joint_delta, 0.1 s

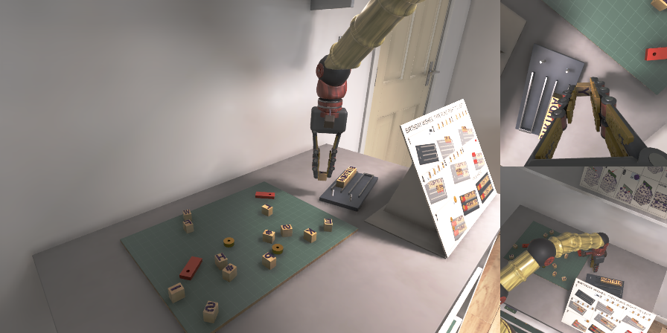R joints 33 45 20 62 0 52 28, 653 -398 84, 0 0 -100, 87 49 0, 23. Torso joints 244. Base. Camera 307 345 445, 59 -70 -40, -77 -64 -1

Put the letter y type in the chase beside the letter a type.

R529498505505494491650496 B500500500
